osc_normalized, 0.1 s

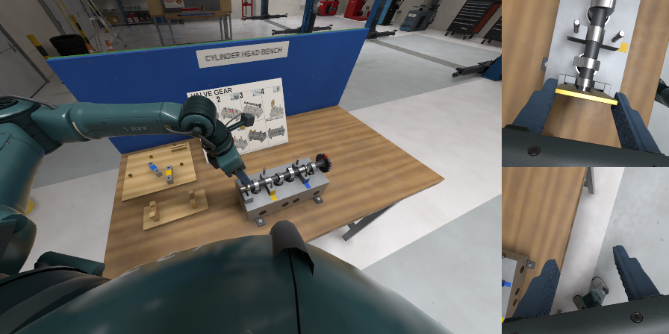R 376 -418 389, 28 -15 -95, -51 -86 -1, 58. L 403 92 198, 19 -32 -93, -85 -52 0, 59. Base. Head 10 49. Camera 106 13 567, 65 12 -75, 18 -98 0

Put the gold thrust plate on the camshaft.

[0.000, 0.000, 0.000, 0.000, 0.000, 0.000, -0.06, -0.001, -0.003, -0.005, 0.000, 0.000, 0.000, 0.11, 0.000, 0.000, 0.000, 0.000, 0.000]
